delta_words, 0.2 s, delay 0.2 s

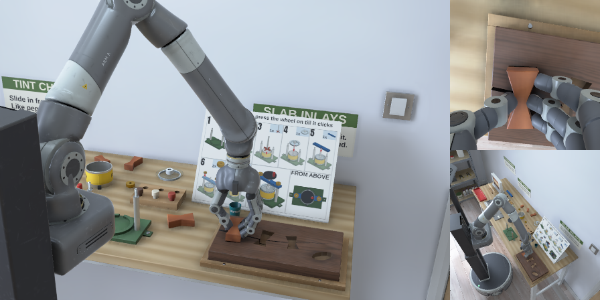R 55 763 1262, 2 100 -1, 99 -2 -14, 10, tips 0 -22 175, 30 20 178, 0 11 177, -30 20 177. Base. Camera 833, 1 40 92, 100 -3 0

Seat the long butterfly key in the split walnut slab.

R down 6 tipaway 0 close 10t500511496i500493498m500494498r500493498 B500500500
